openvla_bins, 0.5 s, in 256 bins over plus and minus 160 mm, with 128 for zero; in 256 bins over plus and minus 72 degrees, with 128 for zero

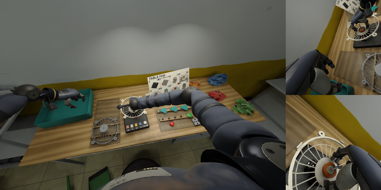R -80 100 794, 2 62 79, -21 -77 61, 55, tips 15 12 124, 24 81 125, 6 82 125, -10 40 66, -21 39 59. L -392 51 583, -7 60 80, -58 63 -52, 26, tips 15 -19 124, 15 -76 125, 6 -44 74, -10 -40 66, -21 -39 60. Camera 787, 0 -64 -77

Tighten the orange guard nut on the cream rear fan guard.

128 130 129 128 80 70 145 128 128 128 128 128 128 128 128 128 128 128 128 128 128 128 128 128 128 128 128 128 70 128 128 128 128 128 128 128 128 128 128 128 128 128 128 128
